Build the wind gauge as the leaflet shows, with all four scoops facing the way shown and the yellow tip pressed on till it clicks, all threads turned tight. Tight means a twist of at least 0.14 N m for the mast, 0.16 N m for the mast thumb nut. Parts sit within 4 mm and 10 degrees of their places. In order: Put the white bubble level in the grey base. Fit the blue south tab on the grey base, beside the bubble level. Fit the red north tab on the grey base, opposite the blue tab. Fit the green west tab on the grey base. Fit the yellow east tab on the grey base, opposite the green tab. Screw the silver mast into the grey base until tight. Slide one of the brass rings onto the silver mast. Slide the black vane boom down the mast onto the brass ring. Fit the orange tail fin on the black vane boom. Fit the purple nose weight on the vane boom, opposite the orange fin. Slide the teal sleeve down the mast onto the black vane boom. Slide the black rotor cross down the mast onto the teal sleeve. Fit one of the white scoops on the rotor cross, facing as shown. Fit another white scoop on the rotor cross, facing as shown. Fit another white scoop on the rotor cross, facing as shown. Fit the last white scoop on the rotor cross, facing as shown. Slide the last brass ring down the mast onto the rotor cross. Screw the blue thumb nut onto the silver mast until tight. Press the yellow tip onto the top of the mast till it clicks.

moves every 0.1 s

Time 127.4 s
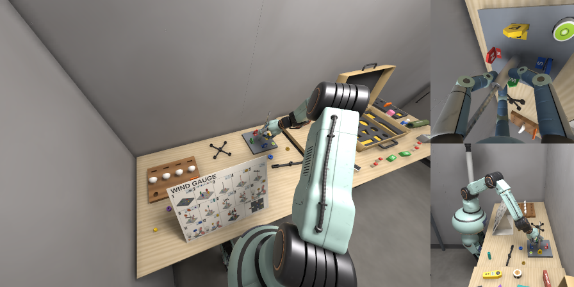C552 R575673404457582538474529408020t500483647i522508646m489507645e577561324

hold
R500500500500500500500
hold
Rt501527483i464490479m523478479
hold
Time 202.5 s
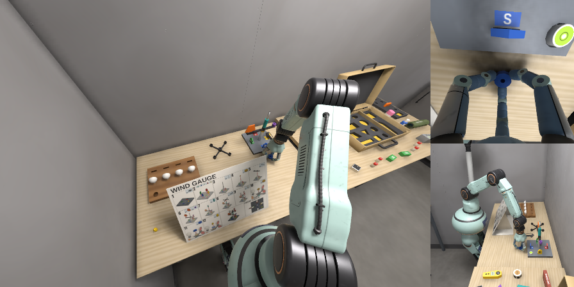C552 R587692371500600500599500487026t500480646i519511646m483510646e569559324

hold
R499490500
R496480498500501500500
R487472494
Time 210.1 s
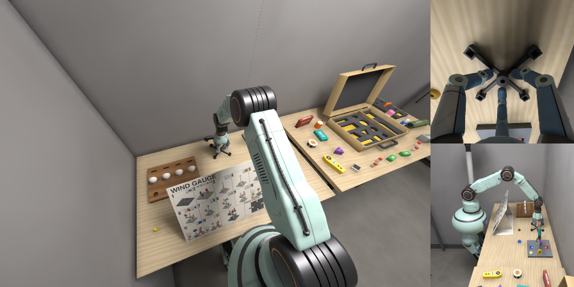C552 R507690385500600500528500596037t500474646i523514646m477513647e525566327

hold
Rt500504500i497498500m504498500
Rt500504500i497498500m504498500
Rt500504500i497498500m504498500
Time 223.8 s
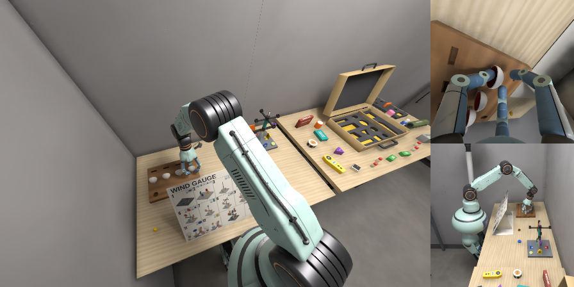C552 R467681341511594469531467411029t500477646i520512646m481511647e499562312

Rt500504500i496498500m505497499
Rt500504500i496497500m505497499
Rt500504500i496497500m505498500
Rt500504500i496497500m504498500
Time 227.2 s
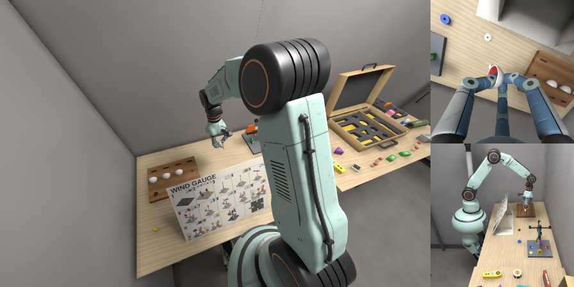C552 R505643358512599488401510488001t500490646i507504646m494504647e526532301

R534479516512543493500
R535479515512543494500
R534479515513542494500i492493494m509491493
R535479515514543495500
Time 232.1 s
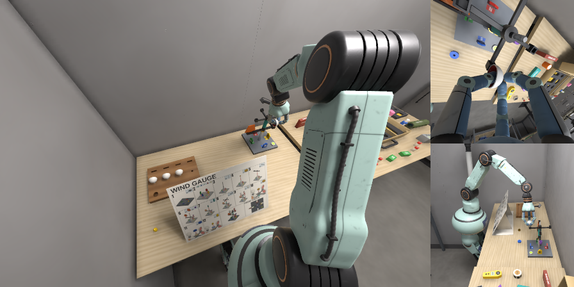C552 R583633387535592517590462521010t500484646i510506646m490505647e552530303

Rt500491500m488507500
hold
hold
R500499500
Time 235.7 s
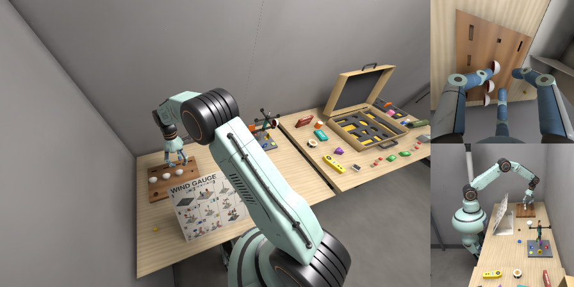C552 R453662342510595470508469405040t500472647i524514646m476514646e496559307

R492523491497483505500
R499516494499492503500
R501508498
hold
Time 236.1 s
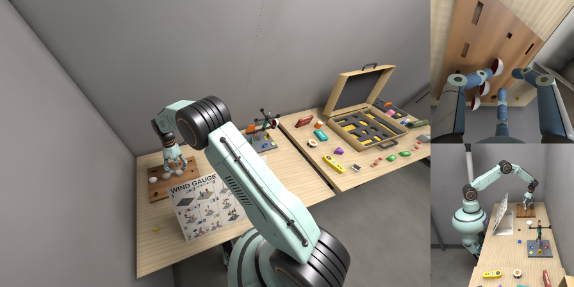C552 R449671338511595469531467411040t500472647i524514646m476514646e493563307

R500500500
hold
hold
R501507497
R502514495
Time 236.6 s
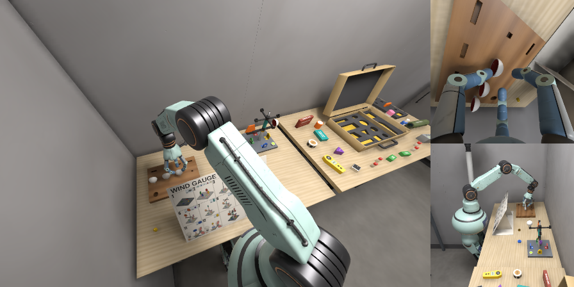C552 R449673338510595469531468411040t500472647i524514646m476514646e493563307

R502518494
R502518494
R502514495
R502510496
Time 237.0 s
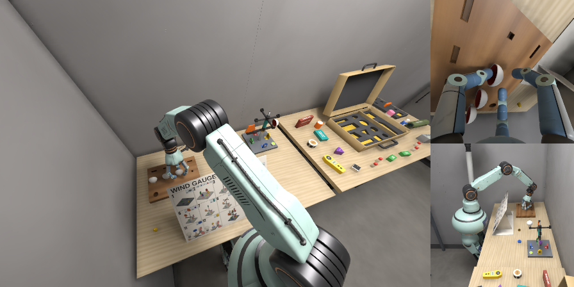C552 R450680335510595469531468411040t500472647i524514646m476514646e491565308

R501505498
hold
hold
R500500500t500505500i496498500m504498500
hold
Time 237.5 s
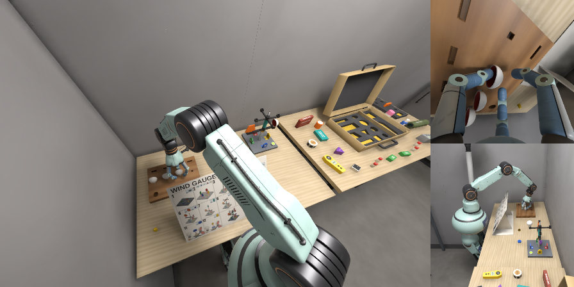C552 R450681335510595469531468411038t500473647i524514646m476513646e491566308

Rt500505500m504498500
Rt500505500i496498500m504498500
Rt500505500i496498500m504498500
Rt500505500i496498500m504498500
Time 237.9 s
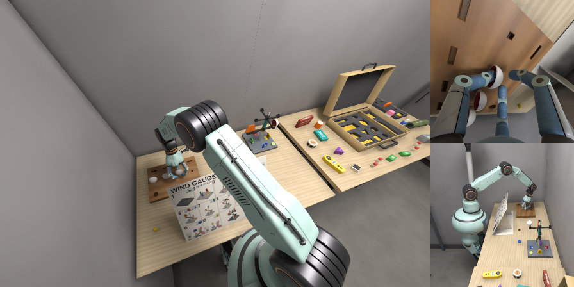C552 R450681335510595469531468411025t500481647i518511646m482510647e491566308

Rt500505500i496498500m504498500
Rt500505500i496498500m504497500
Rt500505500i496498500m504497500
Rt500505500i496497500m504497500
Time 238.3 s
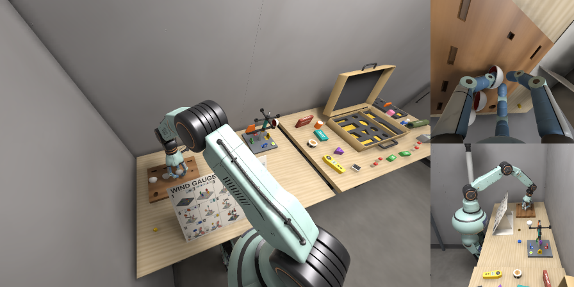C552 R450681335510595469531468411015t500486647i514509646m486508647e491566308

Rt500505500i496497500m505498500
Rt500505500i496497500m505498500
Rt500505500i496498500m505498500
Rt500501499i499499499m501499499
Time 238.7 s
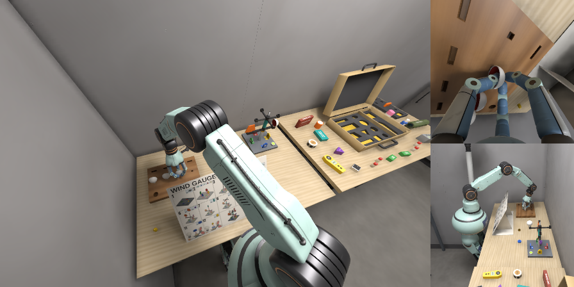C552 R450681335510595469531468411006t500491647i511507647m490507648e491566308

Rt500503497i495497496m505496496
Rt500507496i491494494m509493494
Rt500509495i490494494m511493493
Rt500508496
hold
Ri492494495
Rm509493494
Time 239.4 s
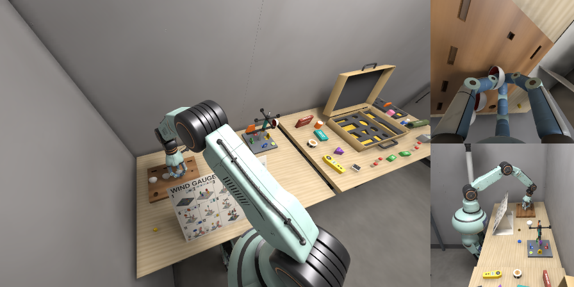C552 R450681335510595469531468411003t500492646i509506645m492506646e491566308

hold
hold
R500491500
R500481501500501500500
R504473502500503499500
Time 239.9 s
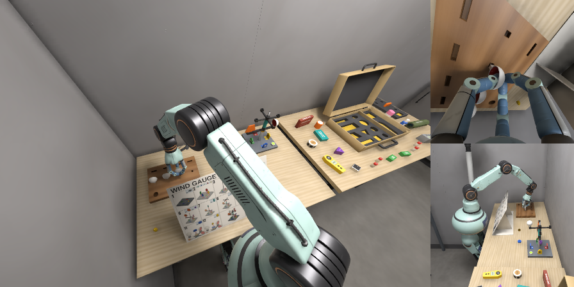C552 R450677335510595469530468410003t500492646i509506645m492506646e492563307

R510468505500507498500
R524465511501515498500
R537463518503523497500
R546465523504530497500i493493495m508492494
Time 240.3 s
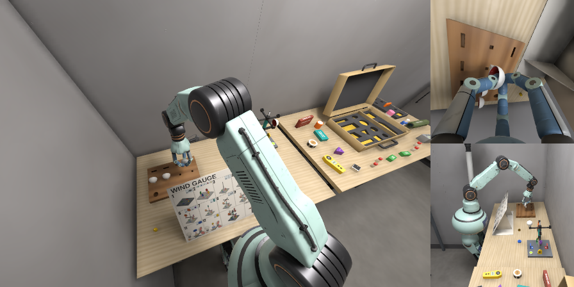C552 R463660341505595471503470405003t500492646i509506645m492506646e502551306

R549468525504535497500
R549472527504538497500
R549473528505540498500
R549472529505542499500
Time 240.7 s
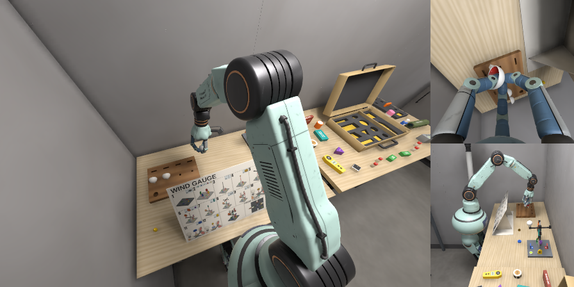C552 R484647353491597478448477418003t500492646i509505645m492505646e519538304

R549472529505543500500
R548473528505542500500
R548473528504541501500
R548474528504540502500
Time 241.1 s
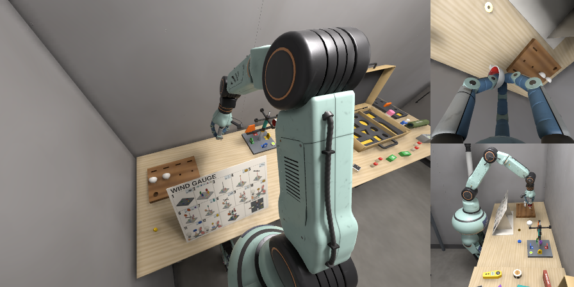C552 R505635367480598494409479464003t500492646i509505645m492505646e534529300

R550474529504539502500
R551476529504537503500
R550477528504535503500
R551479527503534503500
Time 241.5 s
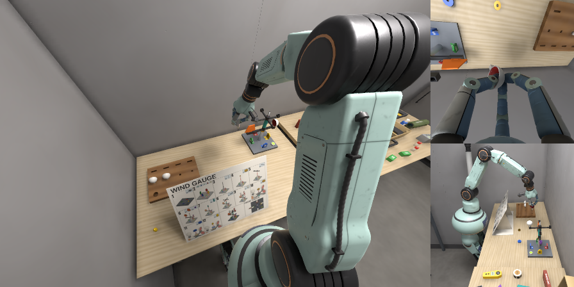C552 R528624380477597512405475517003t500492646i509505645m492505646e544525296

R551480528503532504500
R552482528504530504500
R554484528504529504500
R554487527503528504500
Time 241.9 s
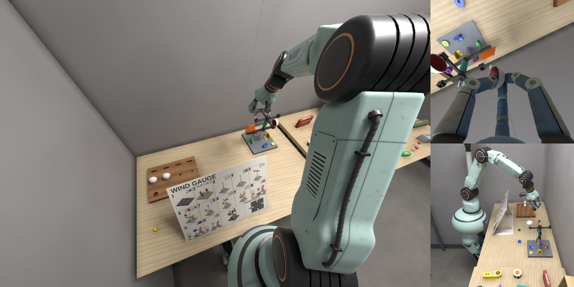C552 R551617392479594526424467556003t500492646i509505645m492505646e552525296

R555489528503526504500t500508496i494493496m507492495
R555492528503525504500
R555496527502523504500
R554503526502521504500
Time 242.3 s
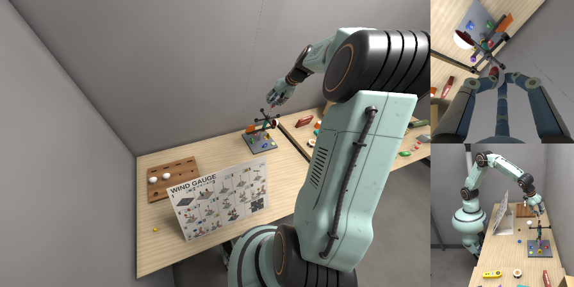C552 R572614403483592535448461576003t500492646i509505645m492505646e561530302

R551511523502519504500
R538520516501516503500
R524525510500512502500
R512523504500507501500
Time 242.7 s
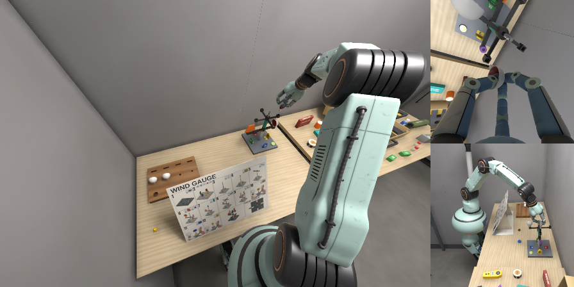C552 R590623411487591539471459586003t500492646i509505645m492505646e568538309

R504517501500503500500
R500509500
hold
hold
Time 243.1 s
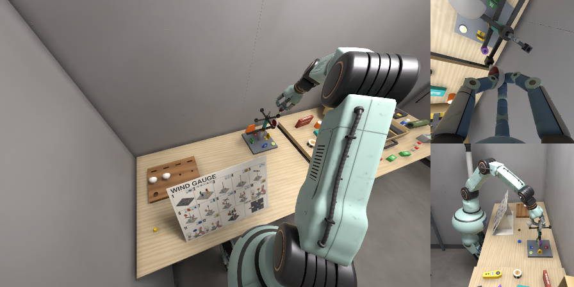C552 R591626411488591540473459587003t500492646i509505645m492505646e569540311

hold
hold
R500501499501501501500
R501502497502503502500
R501503497502503502500
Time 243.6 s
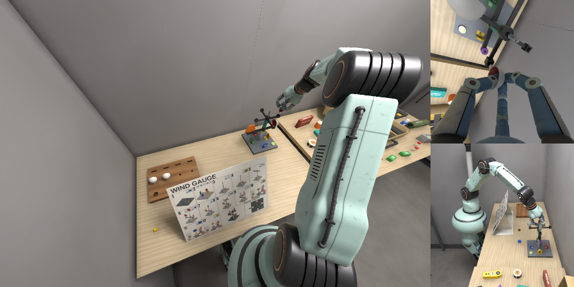C552 R591626411487590541475457587003t500492646i509505645m492505646e569539310

R501504499
R500505500501500501500
R500505501
R500504500
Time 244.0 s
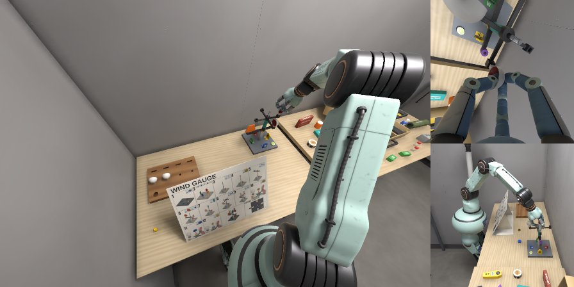C552 R591628411487589543477455586003t500492646i509505645m492505646e570539310

R500504500
R500505500
R500505501
R500504501
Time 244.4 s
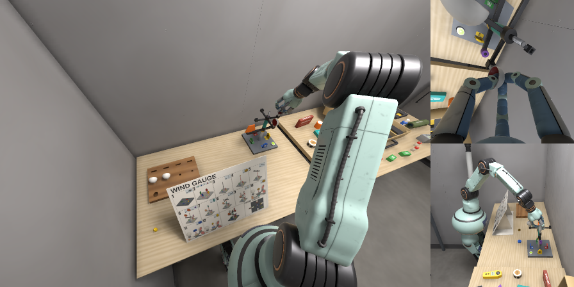C552 R591630411486589543477455586003t500492646i509505645m492505646e570540310

R500503500
R500503500499500500500
R501504501497500502500
R502504502497500503500
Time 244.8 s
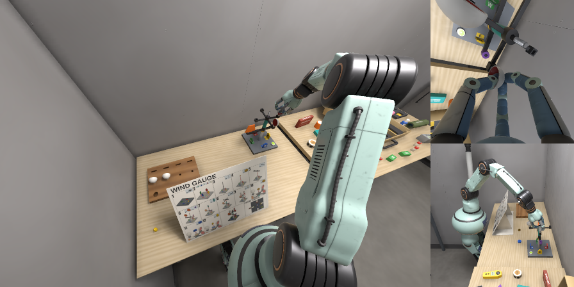C552 R591632411485590541477457587003t500492646i509505645m492505646e571542312

R501503501498500502500
R500501500t500509495i495493496m506491495
hold
hold
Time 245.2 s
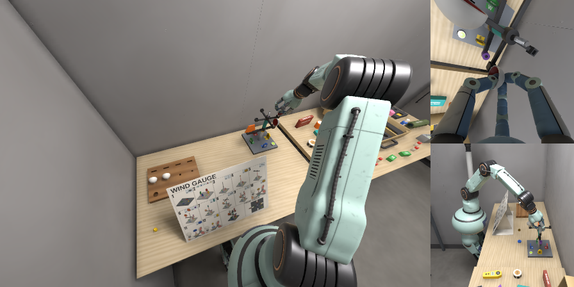C552 R591633411484591539478458588003t500492646i509505645m491505646e571543313

hold
R501500496500506500500
R502500492500513500500
R502499490500516500500
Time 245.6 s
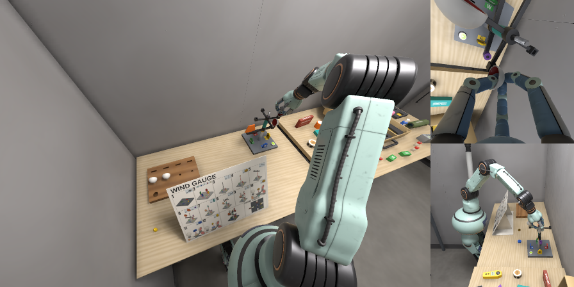C552 R592633410488591541486458590003t500492646i509505645m491505646e570541311

R501499490500516500500
R500500490500516500500
R500500490500516500500
R499500490500516500500
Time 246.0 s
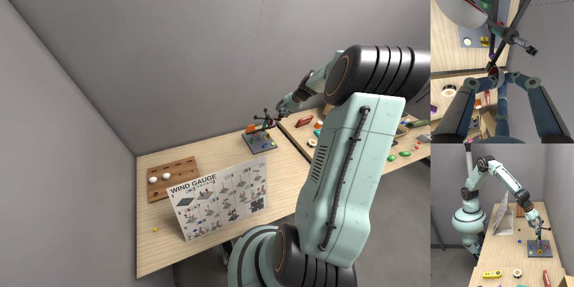C552 R593633406496590542506458590003t500492646i509505645m491505646e567536307

R499500490500516499500
R498499491500516499500
R497499491500516500500
R497500491500516500500
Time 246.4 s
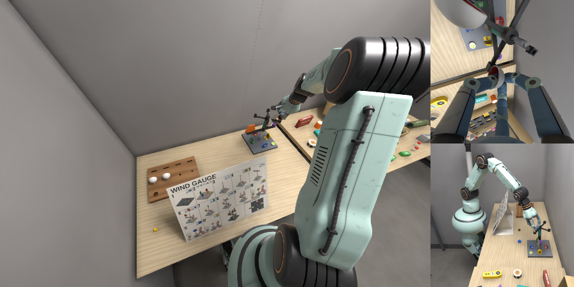C552 R592632402507590542528457586003t500492646i509505645m491505646e563532304

R497500490500516500500
R496500491500516500500
R495500491500517500500
R494500492500517500500
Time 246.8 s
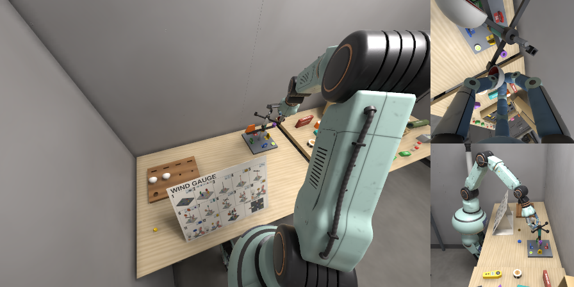C552 R591632397519590539550457575003t500492646i509505645m491505646e560530302

R494500492500516500500
R494500492500516500500
R493500492500516500500
R493500493500516500500
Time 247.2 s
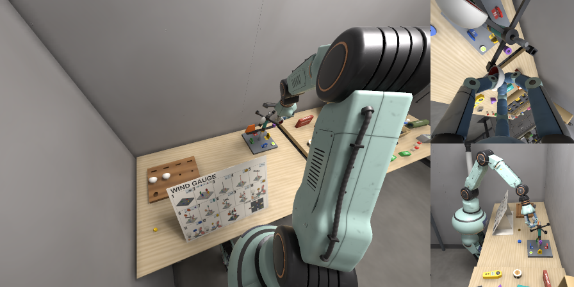C552 R589632393527590533567457561003t500492646i509505645m491505646e556529301

R492500494500517500500
R492500494500517500500
R492500495500516500500
R492500495500516501500
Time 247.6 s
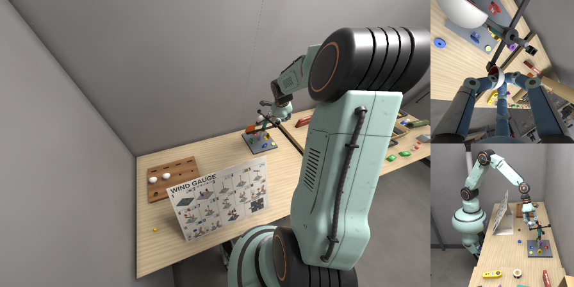C552 R586632390534590527578457545003t500492646i509505645m491505646e553529302

R492500495500515501500
R493500497499512500500
R494500498499510500500
R497501499500506500500
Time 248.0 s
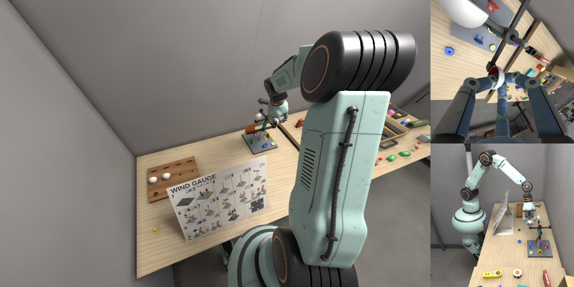C552 R582632388538591518587458527003t500492646i509505645m491505646e551531303

hold
hold
hold
R499500500t500505498i498496499m503496498
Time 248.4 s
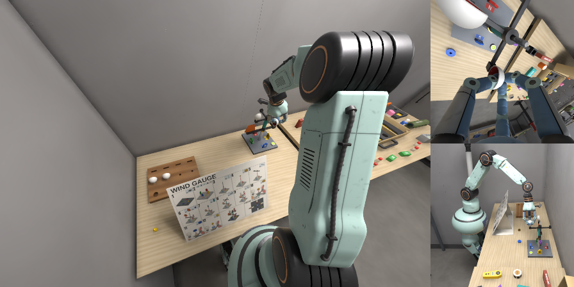C552 R582633388539590518587458525003t500492646i509505645m491505646e551531304

Rt500499500i499500500m501500500
Rt500498500i502501500m498501500
Rt500496500i504502500m496502500
Rt500489500i510505500m490505500
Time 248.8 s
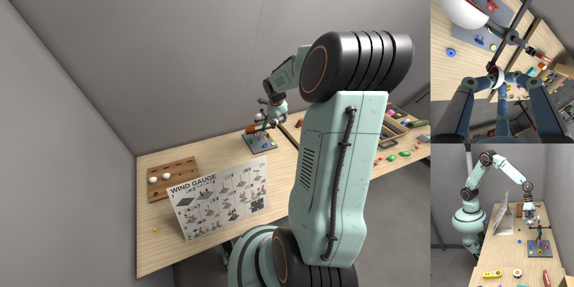C552 R582633388539590518587458525010t500488646i512507646m489507646e551531304

Rt500482500i514508500m486508500
Rt500486500i510506500
Rt500493500
Ri502502501
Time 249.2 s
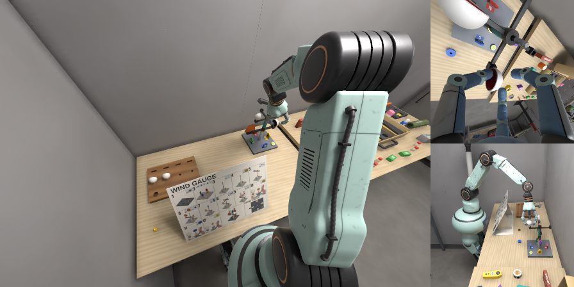C552 R582633388539591518587458525039t500472646i523513646m476514646e551531304

hold
R498495499
R494485497
R490477496
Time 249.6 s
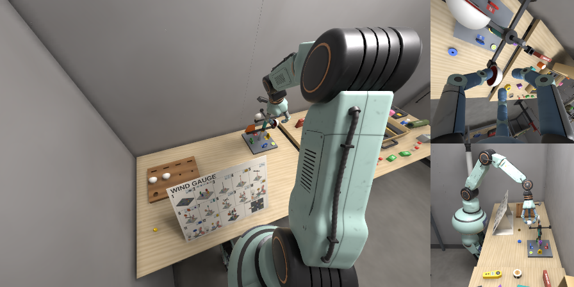C552 R580628387539590518587458525040t500472646i524514647m476514646e550529302

R488474495
R481477494498493499500
R469482492494482497500
R457489489490471497500
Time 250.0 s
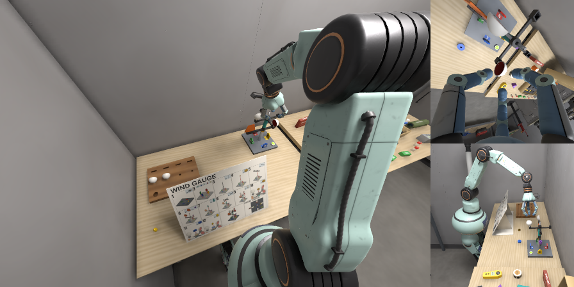C552 R569619384538590520580457543040t500472646i524514647m476514646e547525295

R448497486487464497500
R446504484485460497500
R446508484484459497500
R447510484484459497500
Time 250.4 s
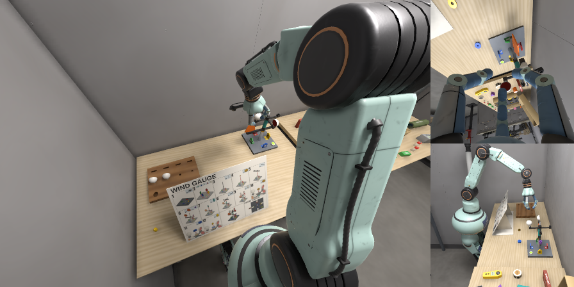C552 R549621378531593520543467584040t500472646i524514647m476514646e541522290

R449511484484460498500
R451513484484460498500
R451514484484459498500
R452514485485459499500
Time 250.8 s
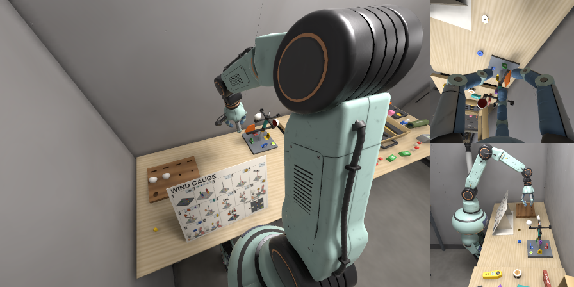C552 R526626371525596515483489598040t500472646i524514647m476514646e534523290

R454514486485460500500
R458513487486462500500
R464512489488467501500
R472509491491474501500
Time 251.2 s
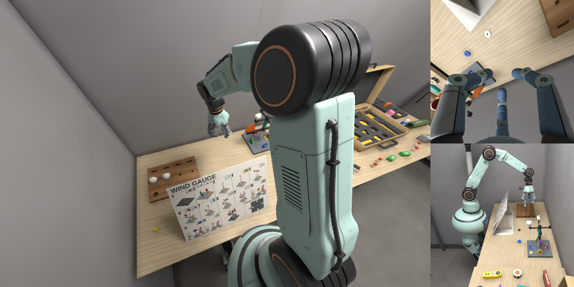C552 R507632365519598507433507574040t500472646i524514647m476514646e528526293

R481506493494482501500
R489503496496489501500
R496502499498495500500
R499501500
